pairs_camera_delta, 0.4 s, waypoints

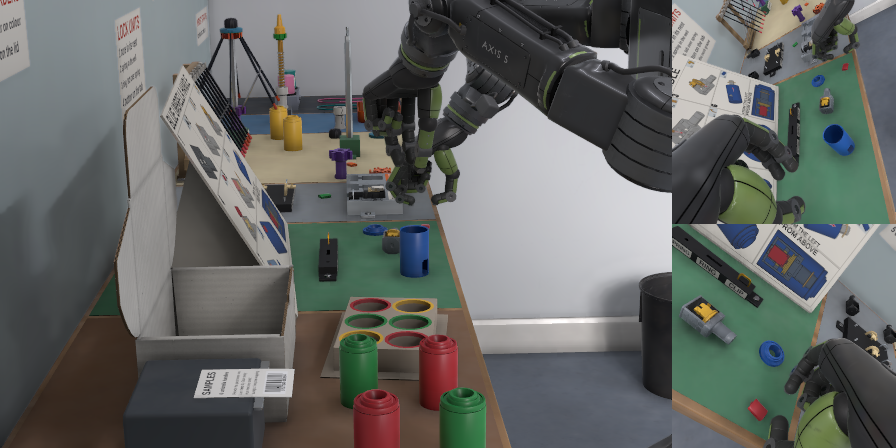R 134 -26 1716, 2 96 27, -100 1 2, 12, tips 18 28 106, 17 67 107, 7 43 74, -10 40 66, -21 39 59. L 92 -81 1358, 2 96 29, 41 26 -87, 23, tips 15 -28 125, 24 -65 126, 6 -66 125, -10 -40 66, -21 -39 59. Base. Camera 486, -2 -96 -28

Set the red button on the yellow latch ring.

R: position x=+1 y=+20 z=-3 rotation rx=+0.4 ry=+15.6 rz=+4.0 grip=+1 thumb thumb_x=+0 thumb_y=+0 thumb_z=+0 index index_x=+0 index_y=+0 index_z=+0 middle middle_x=+0 middle_y=+0 middle_z=-1 ring ring_x=+0 ring_y=+0 ring_z=+0 little little_x=-1 little_y=+0 little_z=-1 | L: position x=+0 y=+0 z=+1 rotation rx=-0.2 ry=+0.2 rz=-0.1 thumb thumb_x=+1 thumb_y=+1 thumb_z=+0 index index_x=+0 index_y=+0 index_z=+0 middle middle_x=+0 middle_y=+0 middle_z=+0 ring ring_x=+0 ring_y=+0 ring_z=+0 little little_x=+0 little_y=+0 little_z=+0 | base forward=+0 left=+0 turn_left=+0.0
